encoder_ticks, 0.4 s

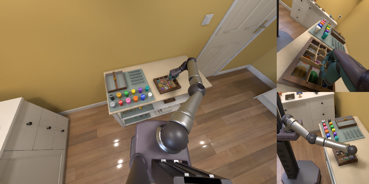R joints 37 99 90 24 -55 103 -116, 625 -156 58, -4 10 -99, -26 96 11, 0, tips 17 36 106, 19 51 109, 7 45 62, -10 43 56, -22 42 51. Torso joints 741. Base. Camera 11 155 811, 51 2 -86, 4 -100 0
2464,3172,3069,2319,1418,3217,729,0,17,36,106,19,51,109,7,45,62,-10,43,56,-22,42,51,741,0,0,2048

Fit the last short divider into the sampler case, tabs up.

2452,3185,3062,2293,1416,3213,709,0,21,58,93,25,29,87,7,44,63,-10,43,56,-21,42,51,741,0,0,2048
